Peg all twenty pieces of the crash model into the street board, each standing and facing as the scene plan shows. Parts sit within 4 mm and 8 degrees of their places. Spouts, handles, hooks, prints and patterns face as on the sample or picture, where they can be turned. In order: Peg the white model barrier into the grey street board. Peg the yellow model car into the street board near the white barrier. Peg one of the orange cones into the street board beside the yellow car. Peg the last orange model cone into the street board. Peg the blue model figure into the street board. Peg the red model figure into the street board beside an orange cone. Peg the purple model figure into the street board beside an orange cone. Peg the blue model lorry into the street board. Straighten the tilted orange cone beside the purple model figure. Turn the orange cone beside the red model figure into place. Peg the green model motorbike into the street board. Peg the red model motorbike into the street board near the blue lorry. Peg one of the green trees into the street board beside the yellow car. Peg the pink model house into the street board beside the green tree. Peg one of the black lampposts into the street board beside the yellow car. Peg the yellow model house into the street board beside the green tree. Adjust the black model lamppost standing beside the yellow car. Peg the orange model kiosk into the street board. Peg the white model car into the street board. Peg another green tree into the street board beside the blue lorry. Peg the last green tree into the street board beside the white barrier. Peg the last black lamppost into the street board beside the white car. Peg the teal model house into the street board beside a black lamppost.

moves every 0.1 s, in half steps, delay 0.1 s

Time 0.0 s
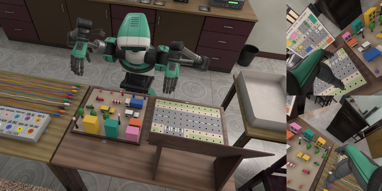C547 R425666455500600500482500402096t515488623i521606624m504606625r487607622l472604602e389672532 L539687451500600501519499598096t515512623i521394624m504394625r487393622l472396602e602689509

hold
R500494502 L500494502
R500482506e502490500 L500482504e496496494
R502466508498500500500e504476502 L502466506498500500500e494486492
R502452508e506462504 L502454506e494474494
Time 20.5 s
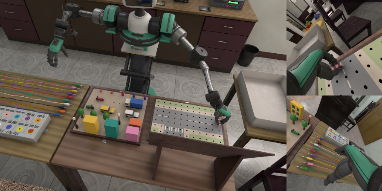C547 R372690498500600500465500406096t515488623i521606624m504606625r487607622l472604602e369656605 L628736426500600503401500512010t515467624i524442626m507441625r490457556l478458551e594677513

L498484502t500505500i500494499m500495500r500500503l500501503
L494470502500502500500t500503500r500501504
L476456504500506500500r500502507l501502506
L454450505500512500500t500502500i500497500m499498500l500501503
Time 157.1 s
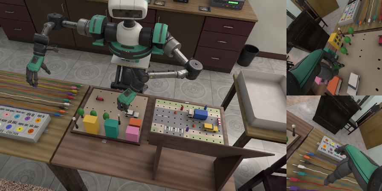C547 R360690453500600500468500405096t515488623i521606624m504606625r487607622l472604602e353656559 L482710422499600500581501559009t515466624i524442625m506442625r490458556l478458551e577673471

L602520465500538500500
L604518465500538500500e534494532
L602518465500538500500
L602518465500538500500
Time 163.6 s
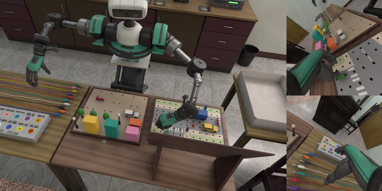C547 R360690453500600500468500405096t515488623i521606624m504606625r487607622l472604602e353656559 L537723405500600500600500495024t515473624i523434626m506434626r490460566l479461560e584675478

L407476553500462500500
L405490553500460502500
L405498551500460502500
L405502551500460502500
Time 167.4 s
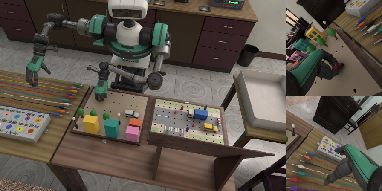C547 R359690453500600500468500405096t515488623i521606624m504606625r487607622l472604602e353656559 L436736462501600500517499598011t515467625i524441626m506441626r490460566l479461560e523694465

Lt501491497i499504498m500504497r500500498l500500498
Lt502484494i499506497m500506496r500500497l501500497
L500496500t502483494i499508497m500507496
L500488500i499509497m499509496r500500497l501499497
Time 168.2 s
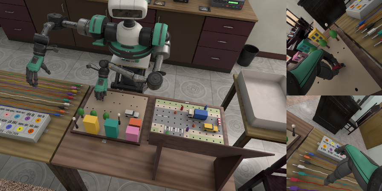C547 R359690453500600500468500405096t515488623i521606624m504606625r487607622l472604602e353656559 L437731462500600501518499598009t515466624i524442625m506442625r490460561l479460555e523693464

L570460479500524500500m500508497r500499497l500499498
L596472473500532500500e630472490
L612484469498536500500e656470506
L614490469498538500500r499499498l500499498e662468526
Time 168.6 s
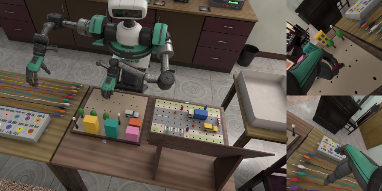C547 R359690453500600500468500405096t515488623i521606624m504606625r487607622l472604602e353656559 L452724457500600500535500594009t515466624i524442625m506442626r490459558l479459553e540689461

L614496469500540500500e661468548
L614502469500540500500e655462568
L614504467500538500500r500498499e645456584
L616504467500538498500e627450593
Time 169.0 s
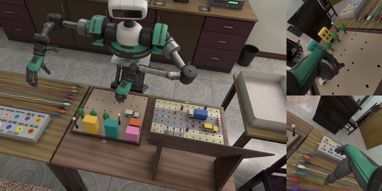C547 R359690453500600500468500405096t515488623i521606624m504606625r487607622l472604602e353656559 L475724451499600500559501580009t515466624i524442625m506442626r490458556l478458551e572682470

L616504467500538498500e605446597
L614504469500540498500
L614502467500540500500
L614504467502540500500
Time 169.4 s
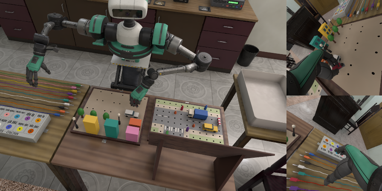C547 R360690453500600500468500405096t515488623i521606624m504606625r487607622l472604602e353656559 L498724444500600500579501561009t515466624i524442625m506442626r490457556l478458551e594671489

L614504467502538500500
L612504469500540500500
L612502469500540502500
L612502469500540502500
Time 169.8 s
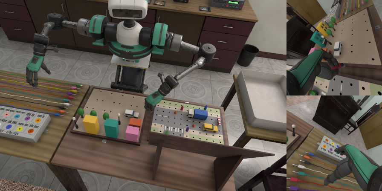C547 R360690453500600500468500405096t515488623i521606624m504606625r487607622l472604602e353656559 L522725437499600500592501539009t515466624i524442625m506442626r490457556l478458551e602664503

L612502469500540500500
L612502469500540500500
L612504469500540500500
L608508471500540500500
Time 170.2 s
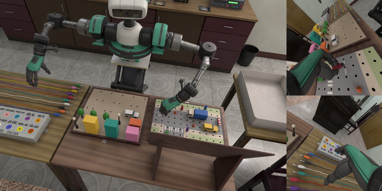C547 R360690453500600500468500405096t515488623i521606624m504606625r487607622l472604602e353656559 L542725431498600500599502516009t515466624i524442625m506442626r490457556l478458551e603663506

L598512473500536500500
L582514477500530500500
L560518483500522498500
L540518488500516498500
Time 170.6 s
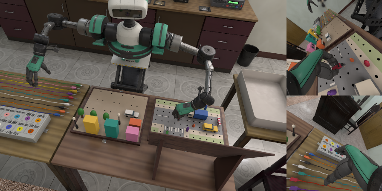C547 R360690453500600500468500405096t515488623i521606624m504606625r487607622l472604602e353656559 L563727426496600500600504492009t515466624i524442625m506442626r490457556l478458551e601666500

L520518494
L508514498
hold
hold
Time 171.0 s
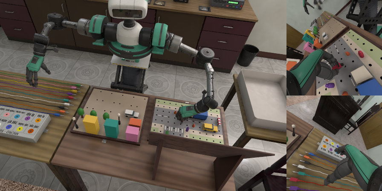C547 R359690453500600500468500405096t515488623i521606624m504606625r487607622l472604602e353656559 L568731424497600500599503485009t515466624i524442625m506442626r490457556l478458551e600668497

hold
hold
hold
L498502500500504500500
L498504500e498496492
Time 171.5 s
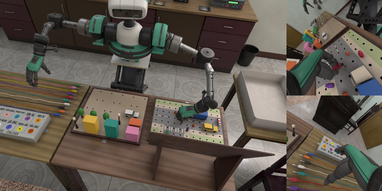C547 R359690453500600500468500405096t515488623i521606624m504606625r487607622l472604602e353656559 L568731424497600500599503485009t515466624i524442625m506442626r490457556l478458551e600668497

L498506500500504500500
L500506500
L500510502
L500512500
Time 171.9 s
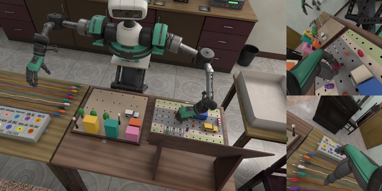C547 R359690453500600500468500405096t515488623i521606624m504606625r487607622l472604602e353656559 L568733424497600500598503482009t515466624i524442625m506442626r490457556l478458551e599668496

L500508500
hold
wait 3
L500510500500500498500t502475490i497512495m499511494r500500501
L500514500500500496500t504469486i497516493m499515492
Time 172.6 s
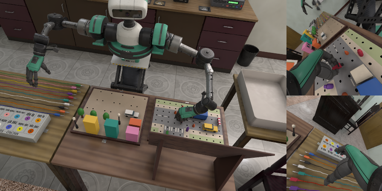C547 R359690453500600500468500405096t515488623i521606624m504606625r487607622l472604602e353656559 L568733424497600500598503482009t515466624i524442625m506443625r490457556l478458551e599668496

L500518500t504468485
L500522500
L502530500t503469486r500500499
L502530500
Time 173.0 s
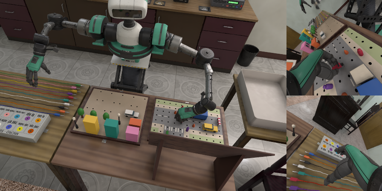C547 R359690453500600500468500405096t515488623i521606624m504606625r487607622l472604602e353656559 L568735424499600500598501482007t516465624i525443625m506443625r490457557l478458551e599669496

L504526500
hold
hold
hold
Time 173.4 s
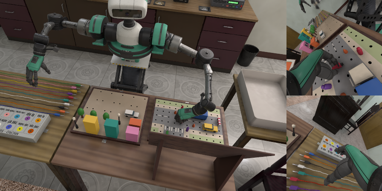C547 R359690453500600500468500405096t515488623i521606624m504606625r487607622l472604602e353656559 L568737424499600499598501482007t516465624i525443625m506443625r490457556l478459551e599669496

hold
L502510502
L500504502t502476491i497512496m499511495
L500504500t501491498i499504499m500504499
Lt500501500i500499500m500499500
Li500499500
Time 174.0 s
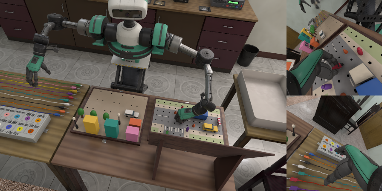C547 R359690453500600500468500405096t515488623i521606624m504606625r487607622l472604602e353656559 L568736424499600500598501482008t516466624i525443626m506443625r490457556l478459551e599669496

Lt500501499i500498499m500498499
Lt500501500i500498500m500498500
Lt500505500i500494500m500494500r500501501l500501501
Lt500505500i500494500m500494500r500501502l501503503
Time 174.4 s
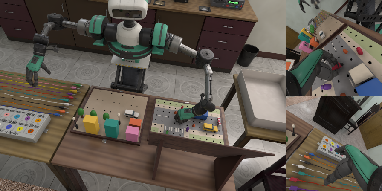C547 R359690453500600500468500405096t515488623i521606624m504606625r487607622l472604602e353656559 L568737424499600500598501482012t516468624i525441625m506441625r490457556l478459551e599669496

L500498502t500503500i499495500m500495500r500502506l500502505
Li499498500r500501504
Lr500503504l500500503
Lr500502503
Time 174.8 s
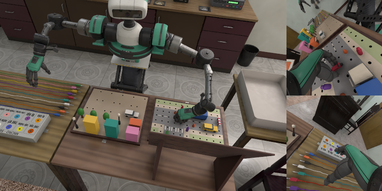C547 R359690453500600500468500405096t515488623i521606624m504606625r487607622l472604602e353656559 L568737424499600500598501482023t515472624i524434625m506435625r490459561l478461555e599669496

Lr500501503l501500502
L500498500r500500502
L500496500r500500502
L498484500r500500502l500500502
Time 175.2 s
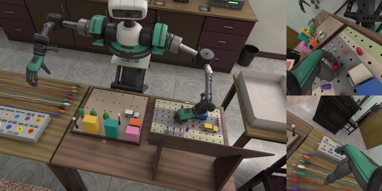C547 R359690453500600500468500405096t515488623i521606624m504606625r487607622l472604602e353656559 L568737424499600500598501482023t515472624i524434625m506434625r490461564l479461558e599669496

L496470500
L488452500r500499501
L474438500t500503500i500497500m500497500
L448432499500502500500t500509500i500491500m500491500
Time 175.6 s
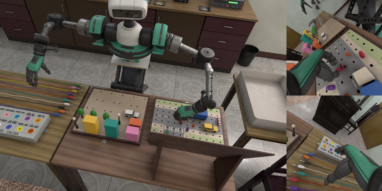C547 R360690453500600500468500405096t515488623i521606624m504606625r487607622l472604602e353656559 L566730424499600500598501482023t515472624i524434625m506434625r490460566l479461559e599668497

L424434499500504500500t500512500i500488500m500488500
L408446499500506500500
L398458497500506500500
L394472497500506500500e478500462
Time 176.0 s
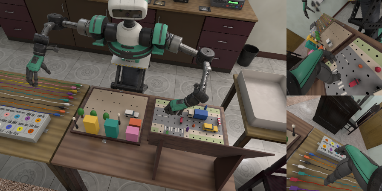C547 R359690453500600500468500405096t515488623i521606624m504606625r487607622l472604602e353656559 L550717424499600500598501479046t515483624i524423625m507423625r490460566l479461559e599666495

L390480499500506500500
L390486499500506500500
L390490499500506500500
L390492497500504502500
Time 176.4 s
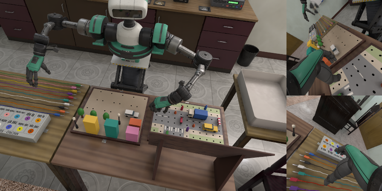C547 R360690453500600500468500405096t515488623i521606624m504606625r487607622l472604602e353656559 L528714424500600500597500475047t515485624i524422625m507422625r490460566l479461559e593667486

L388492497500506502500e455508449
L390490497500506500500e449502447
L390490497500506500500e443500447
L390492499500504500500
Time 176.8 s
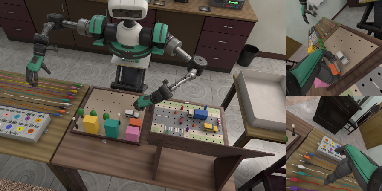C547 R360690453500600500468500405096t515488623i521606624m504606625r487607622l472604602e353656559 L505712423500600501596500471047t515485624i524422625m507422625r490460566l479461559e584669476

L390492499498504502500
L390490499498506502500
L390490497500506500500
L388490497500506500500e414492459
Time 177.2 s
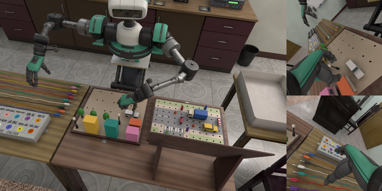C547 R360690453500600500468500405096t515488623i521606624m504606625r487607622l472604602e353656559 L482710423499600500594501467047t515485624i524422625m507422625r490460566l479461559e570670466

L390492499500506500500e412490465
L390490499498506502500e410490471
L390494499498506502500e406494477
L390498499498506500500e398494483
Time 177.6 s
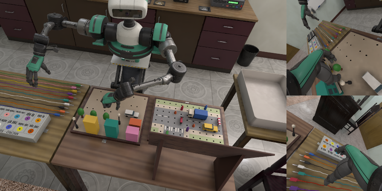C547 R359690453500600500468500405096t515488623i521606624m504606625r487607622l472604602e353656559 L462709422500600501593500464047t515485624i524422625m507422625r490460566l479461559e551668458

L392504499500506500500e394494491
L404514499
L424522499498502502500
L452530499498502502500
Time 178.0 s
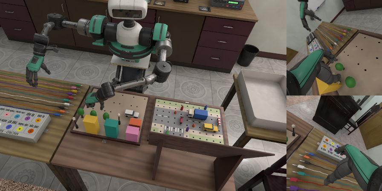C547 R359690453500600500468500405096t515488623i521606624m504606625r487607622l472604602e353656559 L439710422500600501592500460047t515485624i524422625m507422625r490460566l479461559e530667456

L474532498
L490526498
L498516500500500500500
hold
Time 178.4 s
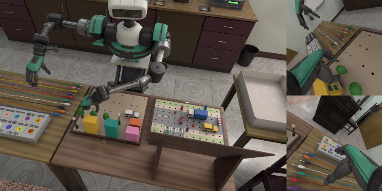C547 R359690453500600500468500405096t515488623i521606624m504606625r487607622l472604602e353656559 L434716422500600500591500459047t515485624i524422625m507422625r490460566l479461559e522670457

hold
hold
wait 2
L502506500
L502514500
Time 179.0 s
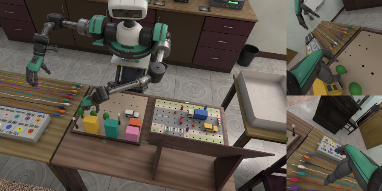C547 R359690453500600500468500405096t515488623i521606624m504606625r487607622l472604602e353656559 L434716422500600500591500459047t515485624i524422625m507422625r490460566l479461559e522670457

L502530500
L500544500t500497500i500503500m500502500
L500544500t500495500i500505500m500505500
L500534500t500495500
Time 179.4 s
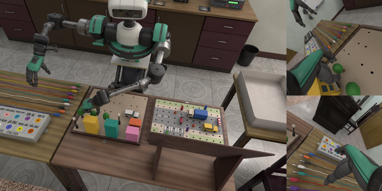C547 R359690453500600500468500405096t515488623i521606624m504606625r487607622l472604602e353656559 L434722422500600500591500459047t515484624i524422625m507422625r490460566l479461559e522673457

L500518500t500495500i500505500m500505500
Lt500496500i500505500m500505500
Lt499496500i500505500m500505500
Lt499496500i500505500m500505500
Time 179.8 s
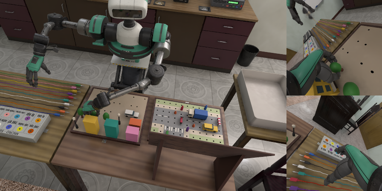C547 R359690453500600500468500405096t515488623i521606624m504606625r487607622l472604602e353656559 L434727422500600500591500459034t516478624i524429625m506429625r490460566l479461559e521675458

Lt500498500i500501500m500501500
Lt501492498i499503499m500503499r500500499l500500499
Lt502485497i499505499m500505498r500500497l501500497
Lt502484496i499507498m499507497
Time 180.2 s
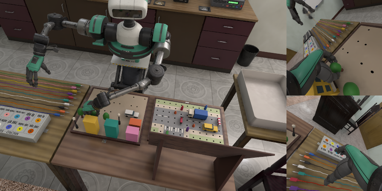C547 R359690453500600500468500405096t515488623i521606624m504606625r487607622l472604602e353656559 L434727422500600500591500459032t515477624i524431625m507430625r490460566l478461559e521675458

L500498500t501484496i499509498m499508497r500500497
L500494500m500509497r500500497l501500498
L500488500l500500498
L500476500r500500497l500500498e506484498
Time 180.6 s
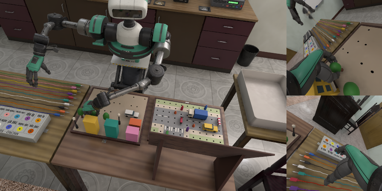C547 R359690453500600500468500405096t515488623i521606624m504606625r487607622l472604602e353656559 L434726422500600500591500459030t515476624i524431625m506431625r491460562l479461556e521675458

L502466500r500500497l500500498e506478494
L502448500
L506434502500498500500m499508498r499499497l500499498
L518412498500496500500
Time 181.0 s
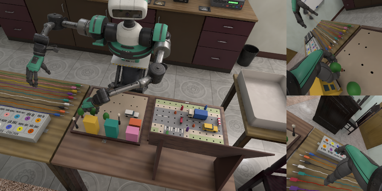C547 R359690453500600500468500405096t515488623i521606624m504606625r487607622l472604602e353656559 L434718422500600500591500459030t515477624i524431625m507431625r491460559l479461553e522671457

L534402496500494500500
L556404493500488500500e560458493
L576418489500482500500r500498499l500499499e580464497
L594442485500478500500e594476503
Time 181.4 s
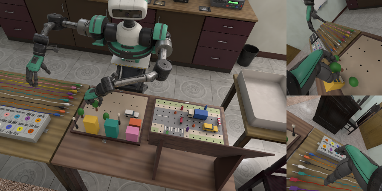C547 R359690453500600500468500405096t515488623i521606624m504606625r487607622l472604602e353656559 L442699420500600500594500465030t515476624i524431625m506431625r490459557l479460552e530664455

L606462483502478500500e602490511
L612484483502476500500e606500519
L614496483502476500500e602506525
L614504483500474500500e598506533
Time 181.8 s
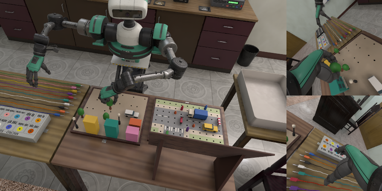C547 R360690453500600500468500405096t515488623i521606624m504606625r487607622l472604602e353656559 L464693417499600500598501482030t515476624i524431625m506431625r490458556l478459551e550661457

L614512483500474500500e594506539
L614510483500476500500
L614512483502476500500
L614510481502476500500
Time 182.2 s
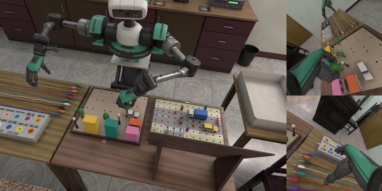C547 R360690453500600500468500405096t515488623i521606624m504606625r487607622l472604602e353656559 L487695413499600500600501499030t515476624i524431625m506431625r490458556l478459551e570662465

L614512481500474500500
L614512483500474500500
L614512483500474498500e553494551
L612512483500476498500e547492551
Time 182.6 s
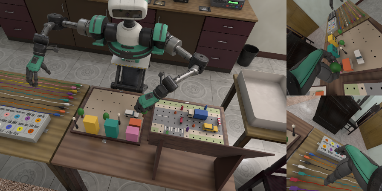C547 R359690453500600500468500405096t515488623i521606624m504606625r487607622l472604602e353656559 L511697410498600500598502518030t515476624i524431625m506431625r490458556l478459551e584664475

L612510483500476500500
L614512483500476500500
L614512481500474500500
L614510481500474500500
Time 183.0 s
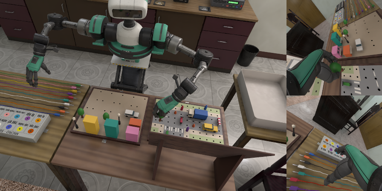C547 R359690453500600500468500405096t515488623i521606624m504606625r487607622l472604602e353656559 L534700406499600499594502535030t515476624i524431625m506431625r490458556l478459551e593663485

L614510483500474500500
L614510483500476500500
L612512483500476500500
L612512483500474500500
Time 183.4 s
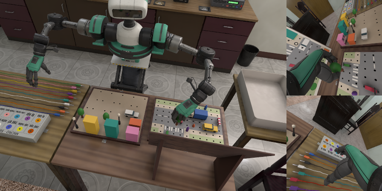C547 R360690453500600500468500405096t515488623i521606624m504606625r487607622l472604602e353656559 L555702403498600499587502549030t515476624i524431625m506431625r490458556l478459551e598663493

L612512483500474500500
L614514483500474500500e504496506
L612518483500476500500e500496498
L608528483500476498500e496502494
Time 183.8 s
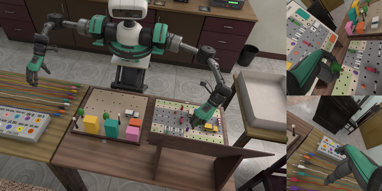C547 R360690453500600500468500405096t515488623i521606624m504606625r487607622l472604602e353656559 L581705399498600499575502566030t515476624i524431625m506431625r490458556l478459551e599663496

L602538483500478498500e492508488
L582548487498482498500e494508486
L560556491498486500500
L532552494
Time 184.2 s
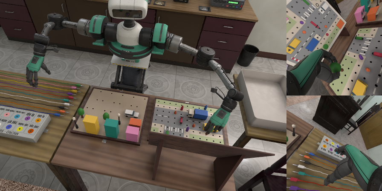C547 R360690453500600500468500405096t515488623i521606624m504606625r487607622l472604602e353656559 L600713396499600498565502576030t515476624i524431625m506431625r490458556l478459551e598664493

L514544498500496498500
L504528498
L500516500
L500506500
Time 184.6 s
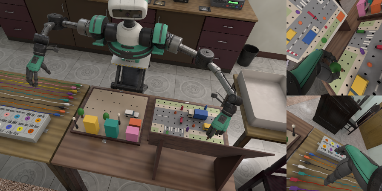C547 R360690453500600500468500405096t515488623i521606624m504606625r487607622l472604602e353656559 L603721395499600498563502578030t515476624i524431625m506431625r490458556l478459551e597666492

hold
hold
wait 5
L498498502
hold
